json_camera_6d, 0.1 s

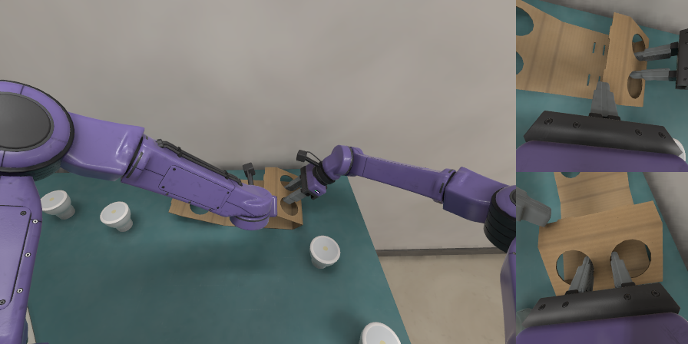R 98 71 735, -65 48 59, 7 -73 68, 34. L 10 97 656, 12 14 98, 99 -2 -12, 0. Base. Camera 640, 0 -68 -73
{"right": {"position": [0.098, 0.071, 0.735], "rotation": [-0.758, -0.478, -0.444, 0.068, -0.734, 0.676], "gripper": 0.034}, "left": {"position": [0.010, 0.097, 0.656], "rotation": [-0.003, -0.990, 0.141, 0.993, -0.020, -0.118], "gripper": 0.000}, "base": [0.000, 0.000, 0.000]}

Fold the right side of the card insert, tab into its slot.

{"right": {"position": [0.097, 0.070, 0.734], "rotation": [-0.749, -0.490, -0.445, 0.073, -0.729, 0.680], "gripper": 0.025}, "left": {"position": [0.022, 0.113, 0.671], "rotation": [-0.001, -0.990, 0.144, 0.993, -0.018, -0.119], "gripper": 0.000}, "base": [0.000, 0.000, 0.000]}
